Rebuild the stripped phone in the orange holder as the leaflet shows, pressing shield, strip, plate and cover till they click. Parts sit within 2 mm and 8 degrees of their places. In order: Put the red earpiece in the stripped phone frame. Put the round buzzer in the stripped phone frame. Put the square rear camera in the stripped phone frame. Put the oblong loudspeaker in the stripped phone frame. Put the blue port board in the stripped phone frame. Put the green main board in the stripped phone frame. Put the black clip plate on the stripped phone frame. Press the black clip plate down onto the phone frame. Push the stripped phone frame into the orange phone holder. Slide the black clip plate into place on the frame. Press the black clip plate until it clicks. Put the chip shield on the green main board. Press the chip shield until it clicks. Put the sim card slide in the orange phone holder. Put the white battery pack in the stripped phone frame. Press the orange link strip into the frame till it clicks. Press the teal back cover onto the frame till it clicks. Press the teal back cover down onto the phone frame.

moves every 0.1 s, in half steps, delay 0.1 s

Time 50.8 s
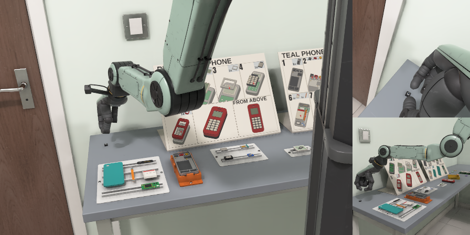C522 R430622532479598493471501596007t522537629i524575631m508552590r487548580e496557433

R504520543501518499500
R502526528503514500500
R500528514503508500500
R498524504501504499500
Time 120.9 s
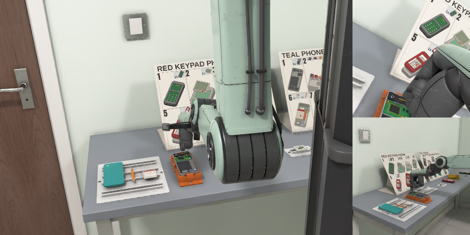C522 R499625498484595526493472596000t527553596i523557649m507553590r487548580e521564370

R514492503470498506500
R513492502473498503500
R513492502477498502500
R511494500482498501500
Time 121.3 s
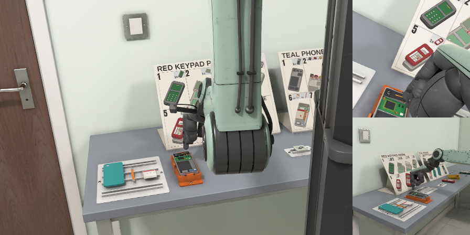C522 R501624498480598506492492599000t527553597i523557649m507553590r487548580e519565378

R508496500487498501500
R503498500493498501500
hold
hold
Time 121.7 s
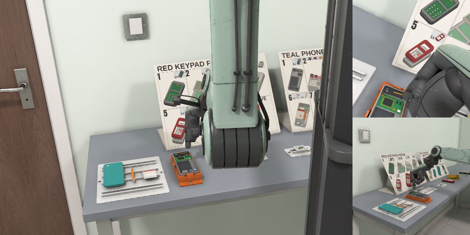C522 R503623497479598498491500600000t527553597i523557649m507553590r487548580e519565383

hold
Rt500501503i499505502
Rt499499520i497522505
Rt496479544i496538505
Rt493446548i497557499
Rt494441530i499545496
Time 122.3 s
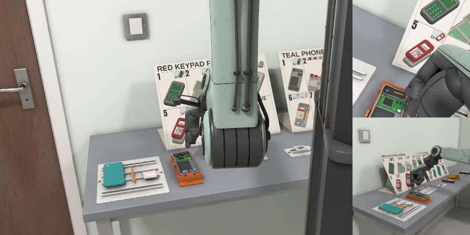C522 R503623497479598498491500600000t526550618i521576653m507553590r487548580e519565383

Rt497456508i500533494
Rt499480498
Rt500492498
hold
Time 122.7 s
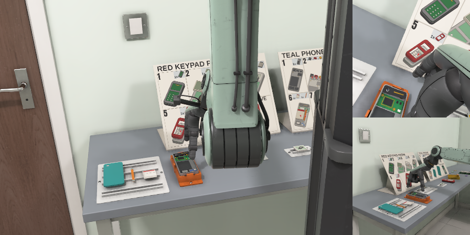C522 R503623497479598498491500600077t520490648i520619650m507553590r487548580e519565383

hold
R494502503500496500500t500506501i500499500
R488504505500492500500t500510501i500496500
R490502507500484500500i500497500
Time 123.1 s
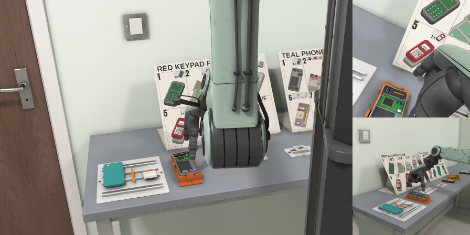C522 R502623497479598498489500599078t520488648i520619650m507553590r487548580e519565383

R494500505501476499500t500506500i500501499
R497500503500470497500t500506500i500504498
R496500501500466497500t500506500
R494500503501466499500t500506500i500510497
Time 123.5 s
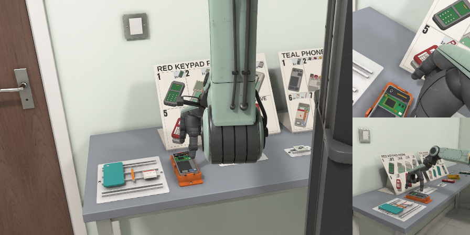C522 R501624498481598495473500596064t520499648i520611652m507553590r487548580e519566388

R496502501500466500500t500506500
R497500503500464500500t499506500
R497500503499464499500t499506500
R496500504500464497500t500505499
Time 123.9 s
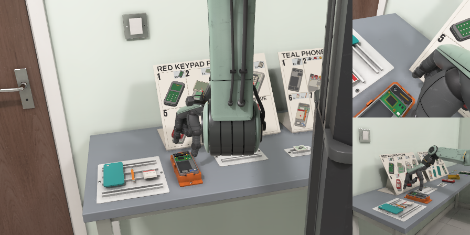C522 R500624499484598491448500586058t520507648i520616651m507553590r487548580e520565395

R494500503501464499500t500505496
R496500501500466500500t500504494
R496500501500466500500t500504493
R496500501501464499500t500502496
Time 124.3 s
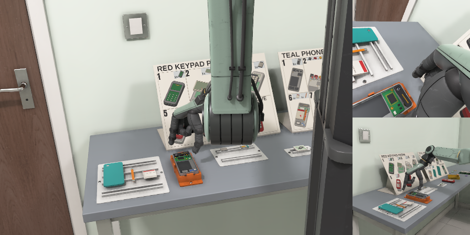C522 R499624499489599487425500566051t519514644i520616651m507553590r487548580e521564406

R496500501501464499500t500501498
R494500503501466499500t501503493
R494500503501466499500t502506490
R496500501500466500500t502506489
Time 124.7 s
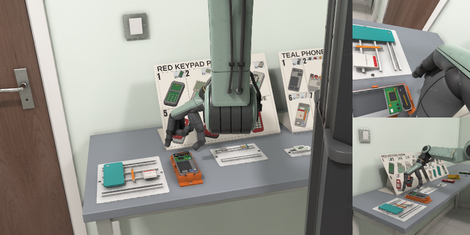C522 R498624499493599487411500546048t520517639i520616651m507553590r487548580e522563412

R496500501500468500500t501507494
R496500501500474500500t501507497
R496502501500480500500
R493502504500486500500t500505500
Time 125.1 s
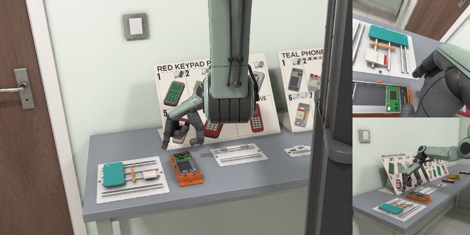C522 R497625500497599486403500522038t522527629i520616651m507553590r487548580e522560421

R490502501500492500500t500505500
R493500501t500505500
Rt500505500
hold
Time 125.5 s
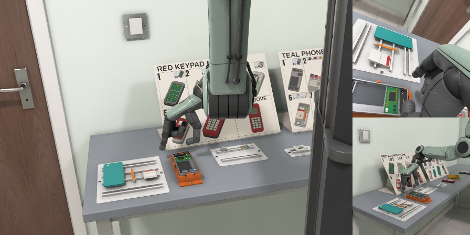C522 R496625500497599486401500517033t522532629i520616651m507553590r487548580e522560423

Rt500503500
hold
Rt500502500
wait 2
R500508500t500501500
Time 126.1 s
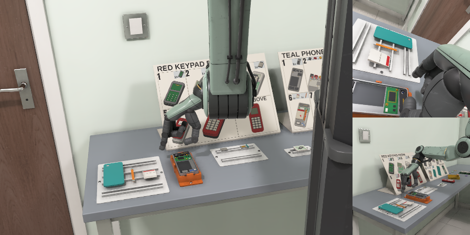C522 R496625500497599486402500517028t522537629i520616651m507553590r487548580e522560423

R500516500t500501500
R500522500501498499500t500501500
R500524500t500502500
R500522500
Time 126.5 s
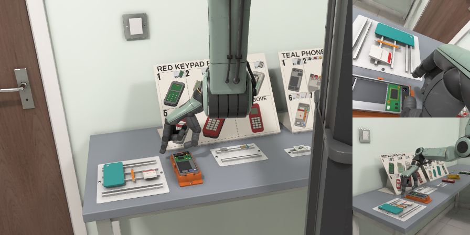C522 R496629500498599486401500516027t522538629i520616651m507553590r487548580e522560423

R500516500t500502500
R500508500
Rt500504500
Rt500505500
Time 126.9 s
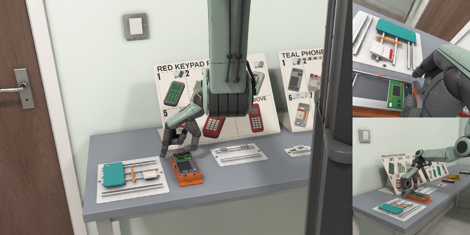C522 R496632500498599486401500516024t522541629i520616651m507553590r487548580e522559424

R500500500
Rt500504500
hold
hold
hold
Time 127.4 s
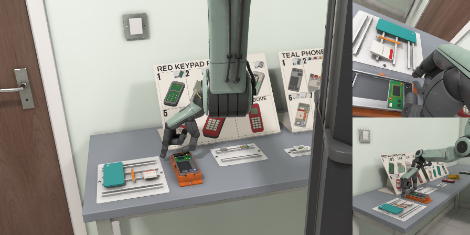C522 R496632500498599487401500516019t522546629i520616651m507553590r487548580e522559424

Rt500494500
Rt500493500
Rt500493500
Rt500494499i499501500r500500499
Rt501503496i500487502m500500497r500500497
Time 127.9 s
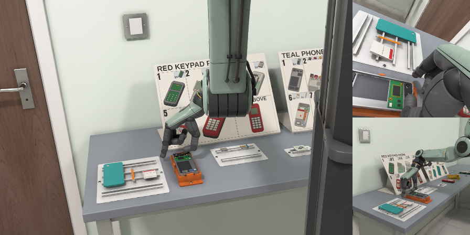C522 R496632500498599487401500516025t522540629i520616651m507553590r487548580e522559424

Rt500497500i499502499m501500500r500499500
Rt500500501i500502498m500500501r500500501
Ri500505498
Rt500501501i500499499
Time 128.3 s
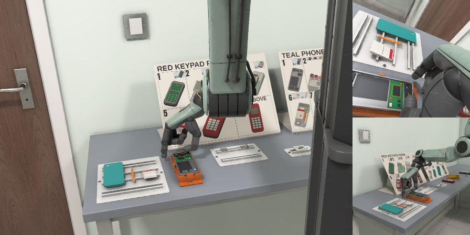C522 R496632500498599487401500516026t522538628i519614651m508553589r487548579e522559424

R500502500t500501500i500496500
R500506500i500496500
R500512500i500496500
Ri500496500
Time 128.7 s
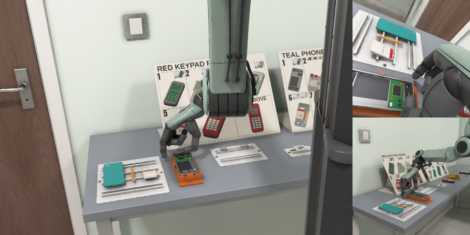C522 R496632500498599486401500516023t522539629i520611650m507553590r487548580e522559424

Ri500496500
Ri500496500
Rt500498501i500496500
Ri500496500
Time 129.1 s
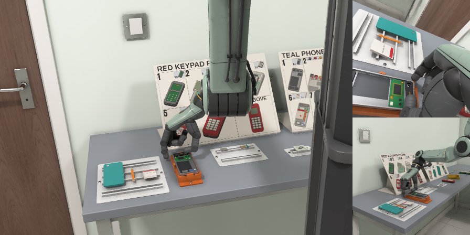C522 R496633500498599487401500517020t523540627i520606650m507553590r487548580e522559424

Rt500496501i500496498
R500508497t500492501i500496496
R500512497i500495492
R500516497t499492502i500495491
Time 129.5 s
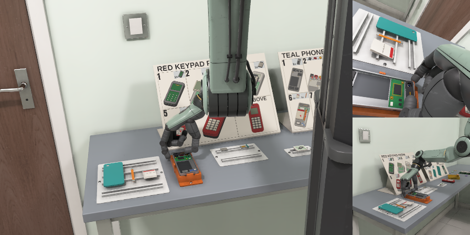C522 R496633500498599487401500516020t523537626i520600647m507553590r487548580e522559424

R502518496t499496502i500494500m500500499
R503520494t500505500i502482502m500500497r500500497
R503524494t501513497i504470498m500500496r500500496
R503524494t501516496i505464492m501500496
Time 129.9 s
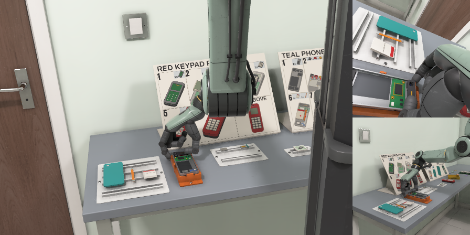C522 R495634500498599487401500517018t523537624i519596645m507553588r487549578e522559424

Rt501512498i505465492m501500496r500500496
R509518492i505468492m500500496
R513512493m500500496r500500497
R514504495m500500496r500501497
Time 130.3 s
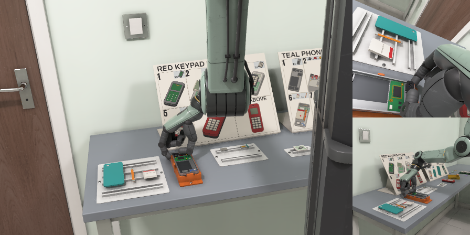C522 R494634501498599487401500517001t525551622i520589645m508553582r487549573e521559424

R514498495m500500496r500501497
R514494495t500503499i505472487m500500497r500501497
Ri505472484m500500497r500501497
Rt500504499i505472482m500501497
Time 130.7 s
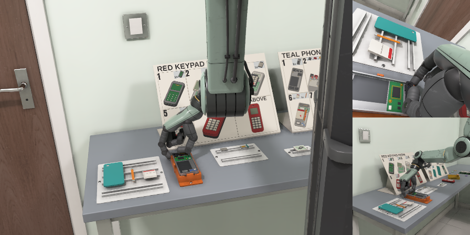C522 R494634501498599487401500517000t525554621i520589643m508553578r487550570e522559424

Rt500502499i505473484r500501498
Ri505475487r500502499
Rt500504499i505479483
Ri505478482
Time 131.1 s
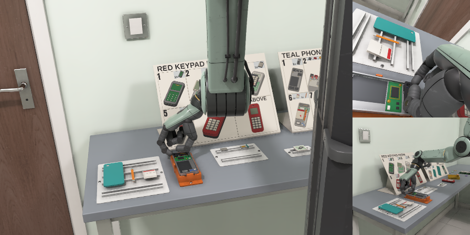C522 R494633501498599487401500517000t525556620i521586638m508554576r487552568e522559424

R514506492t500504499i505477482
R513508491t500504499
R513512488t501509498i504480491
R510518485i503482493
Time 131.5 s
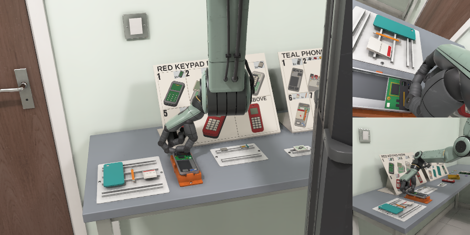C522 R495635502498599487402500518000t525561619i524578627m508554576r487552568e522559425

R511520482
R509522481t501508497i504480491
R508524482i504479491
R506522480
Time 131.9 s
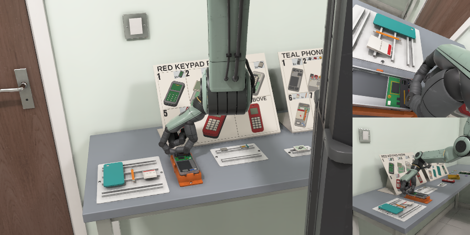C522 R495635502498599487402500518000t525563620i524578629m508554576r487552568e522559425

R505516482i504478490
R506508483t501508497
R505500485t500508496
R505496479i500477488
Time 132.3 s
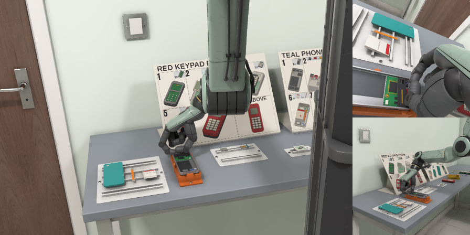C522 R495635503498599487402501519000t526564622i529578630m508554576r487552568e522559425

R505496476i499477488
hold
Ri503477488
hold
